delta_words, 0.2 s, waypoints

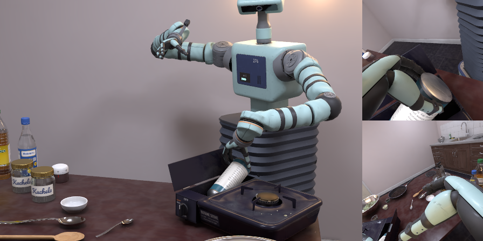R -26 147 1799, 39 47 -79, -90 3 -43, 81, tips 13 -10 103, 18 89 104, 3 90 105. L 195 483 1494, 23 95 22, 71 -1 -71, 57, tips 13 0 105, 17 -70 105, 3 -69 105. Camera 615, 0 22 98, 100 -1 0

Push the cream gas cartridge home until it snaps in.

R right 0 tipaway 0 L left 6 down 6 near 6 tipnear 3 cw 1 tipleft 2 close 15t501471498i499518497m500510498
